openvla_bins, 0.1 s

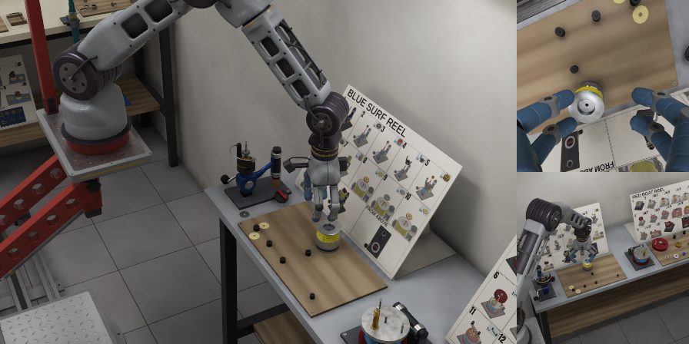R 142 82 1639, -2 81 58, -15 -58 80, 63, tips 18 -39 140, 18 40 141, -18 40 141, -18 -40 141. Base. Camera 1105, 1 -82 -58

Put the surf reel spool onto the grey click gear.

131 135 129 128 128 128 127 128 128 128 128 128 128 128 128 128 128 128 128 128 128 128
